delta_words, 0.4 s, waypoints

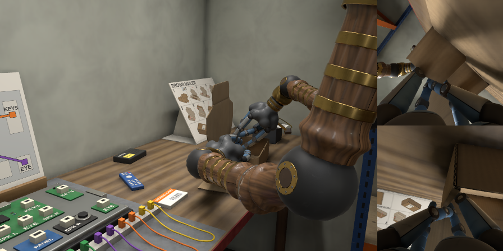R 221 340 1264, -55 79 29, -76 -32 -56, 0, tips 0 31 155, 36 7 190, -1 40 191, -32 4 190. L 167 332 1052, 46 17 87, -9 99 -14, 0, tips 0 -28 160, 30 -4 189, -1 -37 190, -30 -5 189. Base. Camera 401, 0 22 98, 100 -1 0

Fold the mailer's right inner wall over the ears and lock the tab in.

R right 3 down 2 away 6 tipaway 1t500499502i486490496m500495500r500500500 L right 2 down 11 near 1 tipaway 1 tipright 1t500497498i505510501m500502500r488519499 B500500500
